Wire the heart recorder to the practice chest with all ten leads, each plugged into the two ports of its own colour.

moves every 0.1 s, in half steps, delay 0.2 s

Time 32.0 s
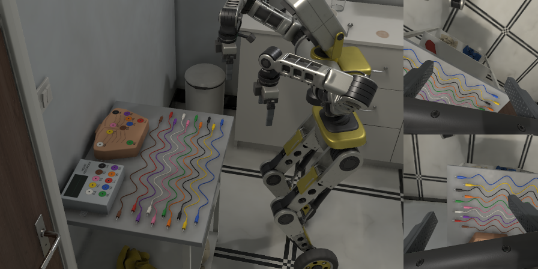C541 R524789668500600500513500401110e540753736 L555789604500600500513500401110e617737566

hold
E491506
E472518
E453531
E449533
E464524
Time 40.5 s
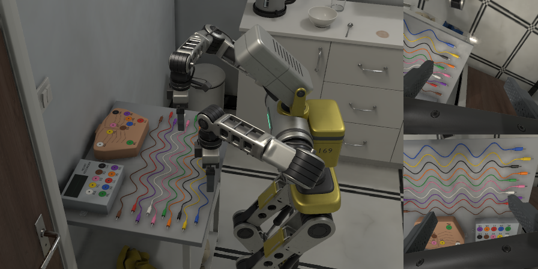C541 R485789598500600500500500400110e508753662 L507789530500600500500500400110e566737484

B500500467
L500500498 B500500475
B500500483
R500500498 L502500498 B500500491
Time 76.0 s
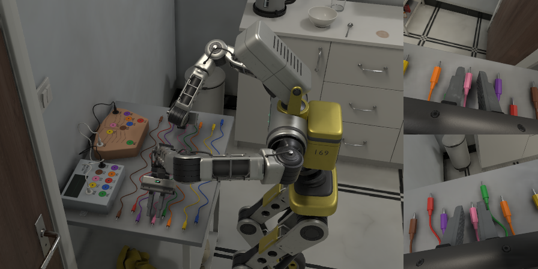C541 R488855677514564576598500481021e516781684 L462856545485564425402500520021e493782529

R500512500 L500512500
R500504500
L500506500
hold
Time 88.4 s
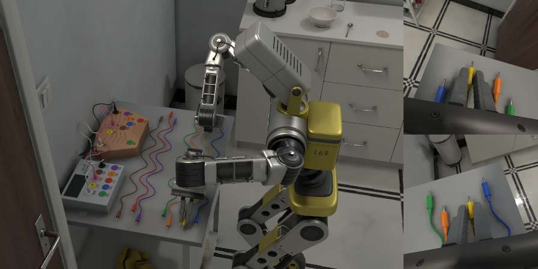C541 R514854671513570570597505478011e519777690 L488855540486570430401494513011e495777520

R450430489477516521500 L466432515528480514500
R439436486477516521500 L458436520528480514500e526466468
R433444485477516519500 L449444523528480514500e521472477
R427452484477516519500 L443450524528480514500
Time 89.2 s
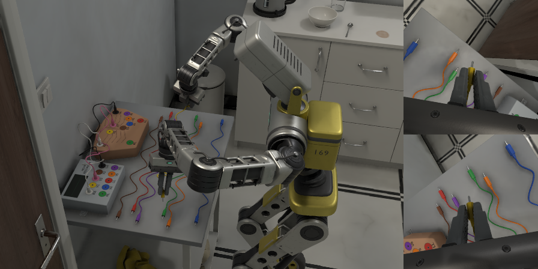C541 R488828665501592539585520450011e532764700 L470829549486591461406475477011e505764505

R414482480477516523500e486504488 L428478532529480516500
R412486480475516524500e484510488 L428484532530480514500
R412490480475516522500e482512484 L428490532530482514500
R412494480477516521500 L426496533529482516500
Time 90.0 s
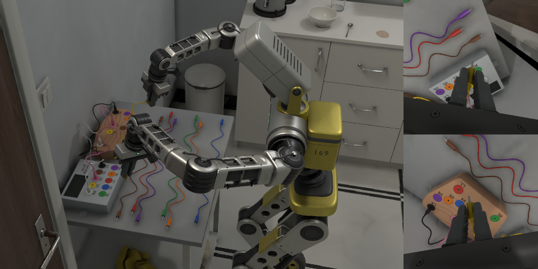C541 R450822657476597506562520424011e525767694 L438822562471596497425475439011e502768509

R414520480477516521500 L430522532528480514500
R414526480477516521500e473532469 L430526530531480516500
R416534480475516524500e476534471 L434536530531480516500
R423542481475516524500 L439544527531480516500
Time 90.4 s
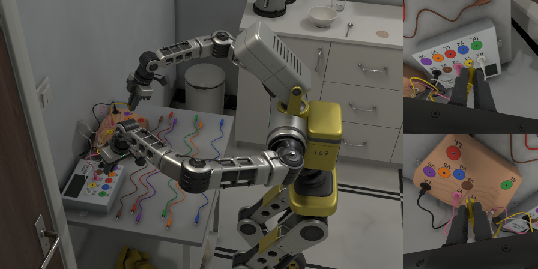C541 R432825653461592493549514414011e519774688 L422826569460591512437483424011e498773513

R435552485477514521500 L449550523526482514500
R452554487480512517500 L464552517524484513500
R470550490484510514500 L477546511520486511500
R483540494490508512500 L489534506515490508500e498518498
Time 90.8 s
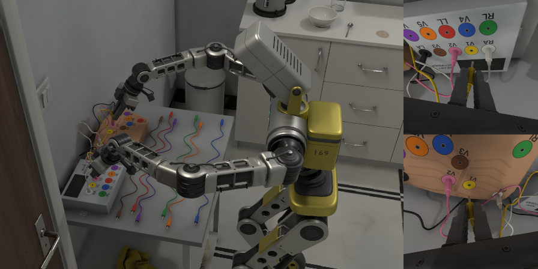C541 R416835649446582482538505408011e514783682 L410836574448582524450494413011e495782517

R492526499493506507500 L494522503509494505500
hold
hold
hold
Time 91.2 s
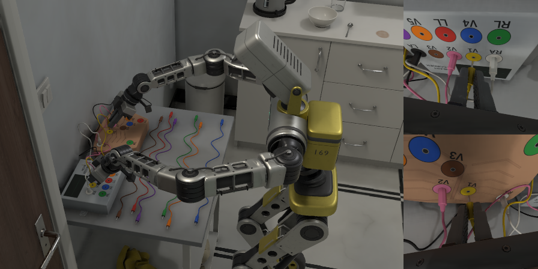C541 R413842648439577480532501405011e514790682 L407842576442577528457500410011e495787517

hold
R502504498 L502504500
R502510498 L502506500
R500512500 L502510500
R500512500 L500512502
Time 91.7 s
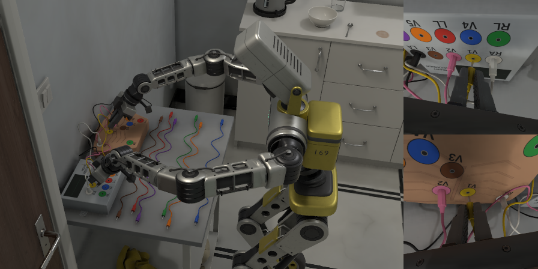C541 R413842648439577480533501405011e514790682 L408843575442577528456500410011e495787517

R500512500 L500514500
R502514500 L502514500
R502514500 L502512500
hold
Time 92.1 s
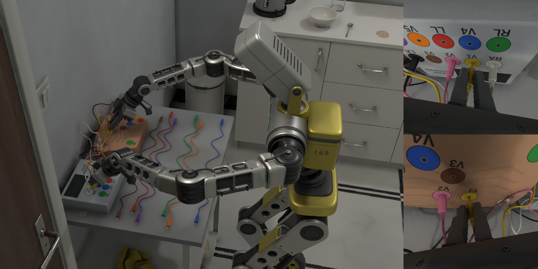C541 R413845648439576480532501405011e514791682 L408845576442576528456500410011e495788517

hold
R502518500501500496500 L502520500499500494500
R502528500501500494500 L504530499497500492500
R504534501501500492500 L506538499497500492500
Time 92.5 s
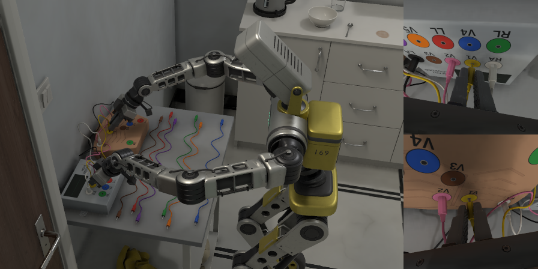C541 R413845648438576480532501405011e514792682 L408845576442576528457500410011e495789516

R506542501503498490500 L506544497497500490500
L508542497
R506532501503500492500
R504522501501500494500 L506522499495502493500
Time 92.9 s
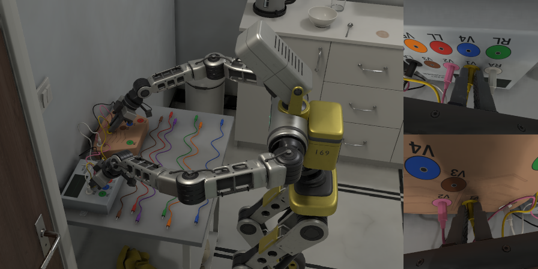C541 R413847648439577479533501406011e513793680 L408847576442577528457501410011e495790518

R502510500501500496500 L504512499497502494500
R502502500502500498500 L502504500500500498500
R500496500500500500500 L500498500
R500494498 L500496502
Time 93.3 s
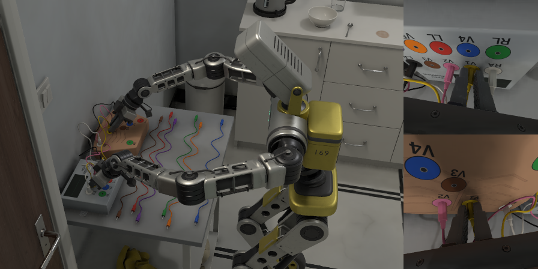C541 R413847648439577479533501405011e514793681 L408847576443577528456500410011e495790517

hold
hold
hold
R500494498500500500510 L500496500500500502510
hold
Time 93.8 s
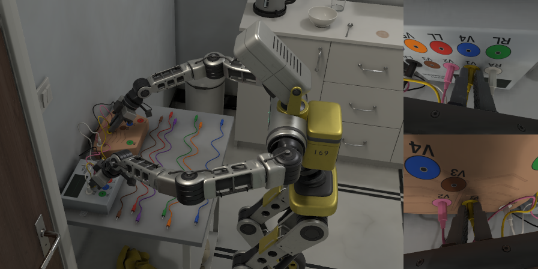C541 R413847648439577480533501405011e514793681 L408847576443577528457500410011e495790517

L502500498500500500500
hold
R503498504502498498500 L502498498498502498500
R507486503505494495500 L504488497493506497500
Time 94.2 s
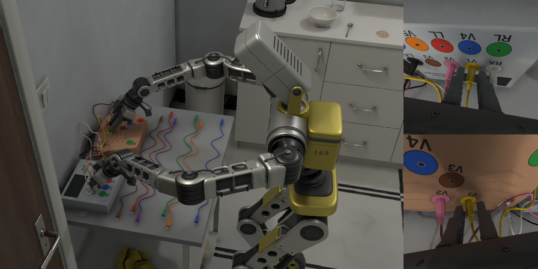C541 R413846648439577480533501405021e514793681 L408846576442577528456500410021e495790517

R513470504511492490500 L507476495487512494500
R519460507516488486500e495462493 L513468494480516489500e499492504
R524454511520486483500e497472494 L515460492476518487500e497464519
R526450514522484481500e498456486 L517458490474520488500
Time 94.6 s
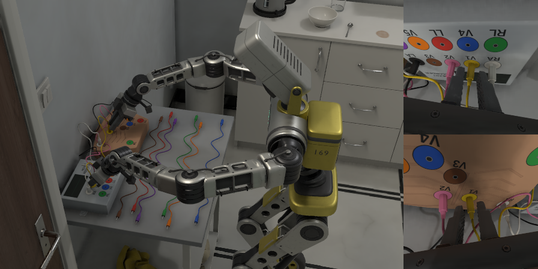C541 R414843648443580481536503407021e513790681 L408844575446580526452497412021e495788517

R531452518522484481500e496452486 L519454489472520488500
R533450520522484481500 L520456487472522486500
R540460525523484479500 L522456485474522486500
R542464528523482481500 L524460482474520486500
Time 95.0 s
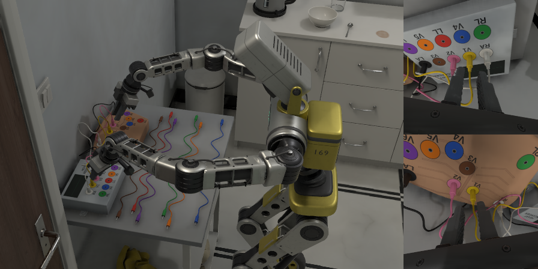C541 R420832651456589488547512413021e513781679 L412835573457588518439486422021e494780521

R545470530522482481500 L525464476472520486500
R545476534521484479500 L527466474472522488500
R548482538523484479500 L528474472474522488500
R550488537523484481500 L532484467474520486500
